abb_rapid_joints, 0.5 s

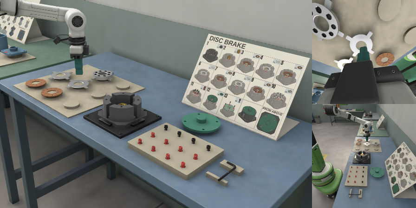R joints -81 72 107 99 -69 -78 21, 701 182 76, 0 0 -100, -70 -71 0, 0. Torso joints 566. Base. Camera -156 -1061 641, 66 61 -43, 69 -73 3
MoveAbsJ [-80.7,71.7,106.6,99.5,-68.9,-77.5,20.7], vmax, fine, tool0;
g_MoveTo 0.0;
Set_torso [565.9];
Set_base [0.0,0.0,0.0];

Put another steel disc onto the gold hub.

MoveAbsJ [-81.0,69.4,108.2,94.6,-67.3,-74.6,25.0], vmax, fine, tool0;
